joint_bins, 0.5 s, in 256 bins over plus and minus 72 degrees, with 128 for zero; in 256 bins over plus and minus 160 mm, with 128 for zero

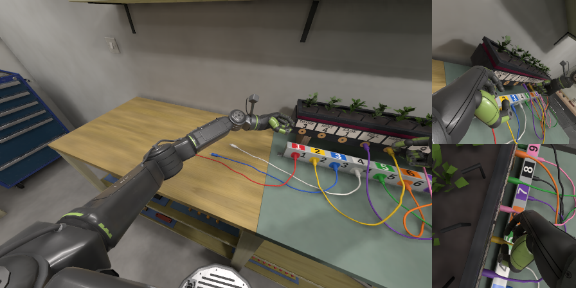R joints 80 59 -61 57 66 -88 114, 588 -548 129, 51 38 -77, -25 -79 -56, 8, tips 13 32 106, 17 65 108, 6 44 64, -10 42 57, -22 41 52. L joints 70 3 -64 52 123 -35 16, 595 -187 176, -37 -90 -21, -93 38 -1, 9, tips 18 -30 106, 18 -64 108, 6 -43 74, -10 -40 66, -21 -39 59. Torso joints 391. Base. Camera 106 13 506, 72 15 -68, 20 -98 0

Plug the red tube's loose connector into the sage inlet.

127 137 131 140 131 123 131 24 130 127 128 128 127 127 128 128 133 128 126 132 128 127 132 128 128 128 127 128 128 128 25 128 128 128 128 128 128 128 128 128 128 128 128 128 128 128 128 128 128 128
